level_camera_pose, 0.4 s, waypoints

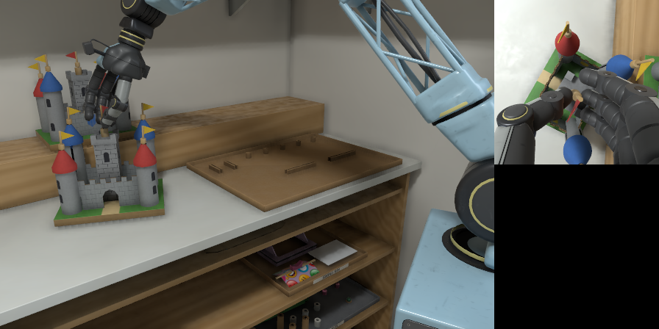R -346 224 973, -39 90 -20, -61 -10 78, 9, tips 0 -17 176, 30 11 178, 0 16 179, -30 17 177. Camera 455, -1 34 94, 100 2 0
R414556493461590480439490578009t500500500i500500500m500500500r500500500

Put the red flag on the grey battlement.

R414557493461590480439490578000t500503499m500495498r500500499
